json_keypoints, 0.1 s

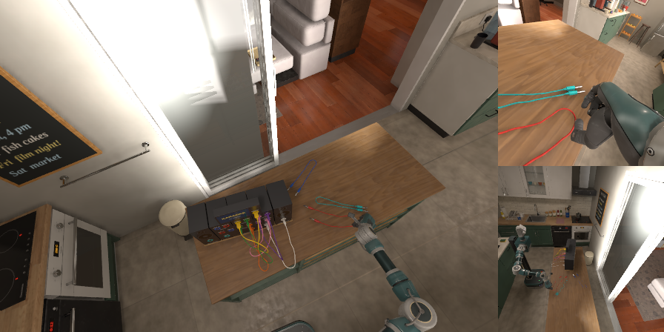R 544 -615 914, 33 9 -94, 28 -96 0, 13, tips 17 27 106, 17 66 108, 6 44 74, -10 40 66, -21 39 59. Base. Camera 308 -83 2213, 53 -7 -84, -34 -93 -14
{"arm": {"points": [504.8, -626.3, 1026.9, 539.5, -599.5, 914.0, 548.6, -631.1, 914.1], "thumb": [17.1, 27.2, 106.1], "index": [17.3, 66.4, 107.5], "middle": [6.5, 43.7, 73.7], "ring": [-9.6, 40.1, 65.9], "little": [-21.0, 38.6, 59.3]}, "base": [0.0, 0.0, 0.000]}

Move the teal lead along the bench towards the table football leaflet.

{"arm": {"points": [526.0, -610.5, 1021.6, 563.9, -589.2, 909.3, 569.6, -608.6, 909.3], "thumb": [17.6, 34.0, 103.6], "index": [18.2, 60.6, 104.5], "middle": [6.5, 43.8, 72.8], "ring": [-9.7, 40.2, 65.0], "little": [-20.9, 39.1, 58.3]}, "base": [0.1, 0.2, 0.000]}
